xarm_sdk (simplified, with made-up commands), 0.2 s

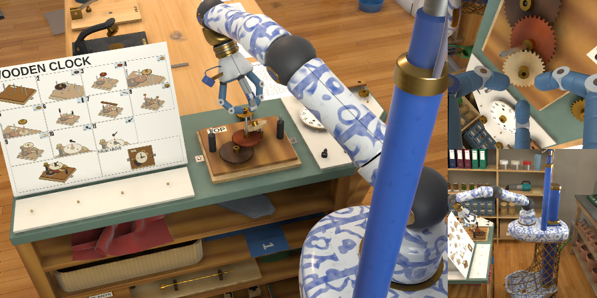R 533 146 1006, -47 -20 -86, 88 -2 -47, 32, tips 0 -24 132, 20 12 133, -20 12 132. Base. Camera -460 483 1788, 73 -19 -65, -29 -95 -5
arm.set_servo_cartesian([533.2, 146.3, 1005.9, -151.1, 10.9, 94.6])
arm.set_gripper_position(189)
arm.move_thumb(0.0, -24.2, 132.4)
arm.move_index(20.4, 11.7, 132.8)
arm.move_middle(-20.4, 12.0, 132.4)
base.move(0.0, 0.0, 0.0)

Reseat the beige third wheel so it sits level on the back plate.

arm.set_servo_cartesian([532.5, 145.7, 1004.4, -151.1, 10.8, 94.7])
arm.set_gripper_position(190)
arm.move_index(20.3, 11.5, 132.9)
arm.move_middle(-19.8, 12.1, 132.2)
